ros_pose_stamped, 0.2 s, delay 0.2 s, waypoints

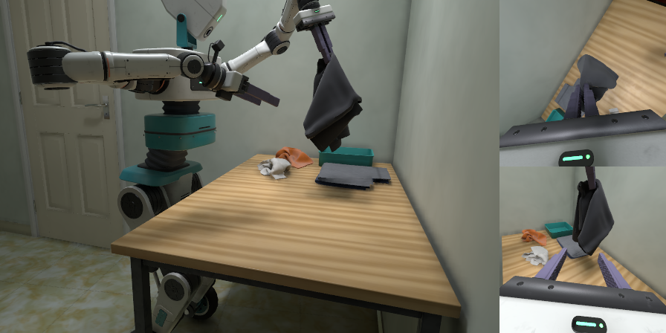R 419 -123 1094, 52 78 -34, 83 -56 0, 78. L 564 84 1231, 42 -3 -91, -63 -72 -27, 8. Base. Camera 758 -1074 1120, -37 90 -22, 92 38 2
right_pose: {position: {x: 0.4192, y: -0.1230, z: 1.0939}, orientation: {x: -0.723, y: -0.385, z: -0.506, w: 0.270}}
right_gripper: {position: 0.0776}
left_pose: {position: {x: 0.5641, y: 0.0837, z: 1.2313}, orientation: {x: -0.905, y: 0.365, z: -0.207, w: 0.068}}
left_gripper: {position: 0.0075}
base: {forward: 0.0000, left: 0.0000, turn_left: 0.000}

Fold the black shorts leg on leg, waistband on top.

right_pose: {position: {x: 0.4181, y: -0.1235, z: 1.0940}, orientation: {x: -0.721, y: -0.388, z: -0.505, w: 0.271}}
left_pose: {position: {x: 0.5636, y: 0.0839, z: 1.2324}, orientation: {x: -0.905, y: 0.365, z: -0.208, w: 0.068}}
left_gripper: {position: 0.0052}
